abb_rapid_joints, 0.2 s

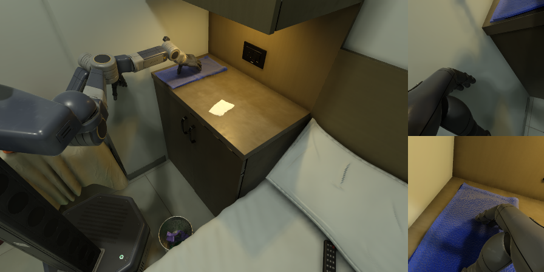R joints -9 96 99 47 -85 -41 14, 759 -380 822, 38 20 -90, 62 -78 9, 96, tips 15 -10 123, 21 102 126, 4 104 125, -13 105 121, -28 102 104. L joints -38 53 -1 81 -22 -103 28, 530 -74 799, 0 0 -100, -100 0 0, 96, tips 15 12 123, 21 -106 124, 4 -106 125, -13 -107 122, -28 -104 102. Torso joints 358. Camera -321 -631 1417, 69 10 -72, 14 -99 0
T_ROB_R: MoveAbsJ [-9.2,95.7,98.7,47.4,-85.3,-40.9,14.2], vmax, fine, tool0;
T_ROB_R: g_MoveTo 96.0;
T_ROB_R: Set_thumb [15.2,-10.3,123.1];
T_ROB_R: Set_index [21.1,101.5,125.6];
T_ROB_R: Set_middle [3.8,104.3,125.3];
T_ROB_R: Set_ring [-12.7,105.1,120.7];
T_ROB_R: Set_little [-28.1,102.0,103.6];
T_ROB_L: MoveAbsJ [-38.1,53.1,-1.2,81.5,-22.1,-103.1,28.0], vmax, fine, tool0;
T_ROB_L: g_MoveTo 96.0;
T_ROB_L: Set_thumb [15.1,12.2,123.0];
T_ROB_L: Set_index [21.0,-105.8,124.2];
T_ROB_L: Set_middle [4.0,-106.3,125.3];
T_ROB_L: Set_ring [-12.5,-106.8,121.6];
T_ROB_L: Set_little [-27.8,-104.0,102.4];
Set_torso [358.2];

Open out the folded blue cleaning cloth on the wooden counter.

T_ROB_R: MoveAbsJ [-9.4,95.5,98.7,47.6,-85.1,-40.6,14.1], vmax, fine, tool0;
T_ROB_R: g_MoveTo 94.7;
T_ROB_R: Set_thumb [16.0,-6.4,123.2];
T_ROB_R: Set_index [21.2,104.5,124.5];
T_ROB_R: Set_middle [3.9,104.4,125.3];
T_ROB_R: Set_ring [-12.7,105.1,121.7];
T_ROB_R: Set_little [-27.6,102.3,103.1];
T_ROB_L: MoveAbsJ [-38.1,53.1,-1.2,81.4,-22.1,-103.0,28.0], vmax, fine, tool0;
T_ROB_L: Set_thumb [15.0,12.0,123.1];
T_ROB_L: Set_index [21.1,-105.6,124.2];
T_ROB_L: Set_middle [4.0,-106.2,125.3];
T_ROB_L: Set_ring [-12.6,-106.9,121.5];
T_ROB_L: Set_little [-28.4,-104.7,102.2];
